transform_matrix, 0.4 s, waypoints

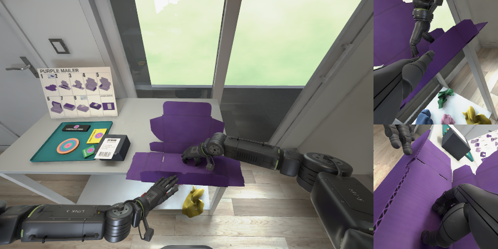R 474 -21 815, 0 0 -100, 33 95 0, 38, tips 13 14 104, 17 65 105, 3 65 105, -10 66 102, -24 68 92. L 310 76 820, 9 -31 -95, -87 44 -23, 25, tips 47 -87 62, 23 -121 81, 6 -129 85, -13 -117 87, -34 -103 71. Base. Head 0 45. Camera 130 0 1417, 71 0 -71, 0 -100 0
right matrix: -0.945 0.327 0.003 0.474 0.327 0.945 0.004 -0.021 -0.001 0.005 -1.000 0.815; gripper: 0.038; thumb: 0.013 0.014 0.104; index: 0.017 0.065 0.105; middle: 0.003 0.065 0.105; ring: -0.010 0.066 0.102; little: -0.024 0.068 0.092
left matrix: -0.485 -0.870 0.091 0.310 -0.843 0.437 -0.314 0.076 0.233 -0.229 -0.945 0.820; gripper: 0.025; thumb: 0.047 -0.087 0.062; index: 0.023 -0.121 0.081; middle: 0.006 -0.129 0.085; ring: -0.013 -0.117 0.087; little: -0.034 -0.103 0.071
base: 0.000 0.000 0.000
head: -0.001 0.785

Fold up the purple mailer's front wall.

right matrix: -0.946 0.324 -0.008 0.472 0.324 0.946 -0.014 -0.023 0.003 -0.016 -1.000 0.802; gripper: 0.041; thumb: 0.013 0.015 0.105; index: 0.018 0.068 0.106; middle: 0.003 0.068 0.106; ring: -0.010 0.065 0.102
left matrix: -0.512 -0.855 0.085 0.348 -0.854 0.496 -0.159 0.080 0.094 -0.154 -0.984 0.807; middle: 0.004 -0.129 0.085; ring: -0.015 -0.125 0.078
base: 0.000 0.000 0.001
head: -0.001 0.784
